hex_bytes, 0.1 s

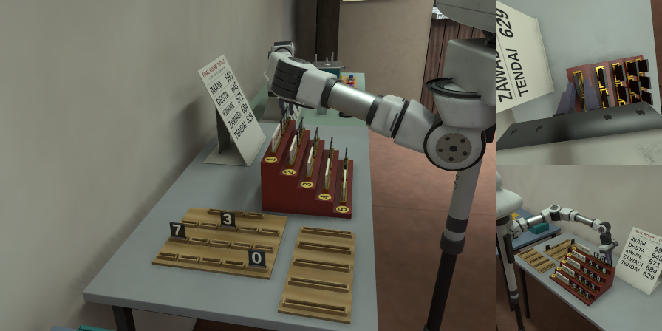R 116 453 1394, 8 94 33, 97 0 -23, 17. Base. Camera 664, -2 43 90, 100 4 0

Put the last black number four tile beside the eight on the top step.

800800800800800800D7E800800800
